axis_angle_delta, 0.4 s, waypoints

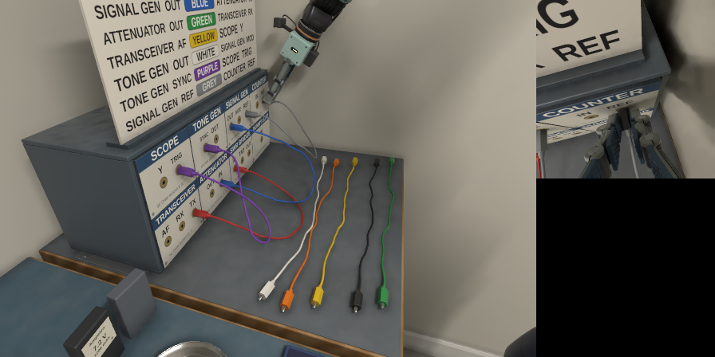R 778 -222 180, 50 15 -85, 31 -95 1, 15. Camera 235 477 440, 54 -67 -51, -79 -62 -3

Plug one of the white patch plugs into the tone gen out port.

position: 0.0 0.0 0.1; gripper: 2.9
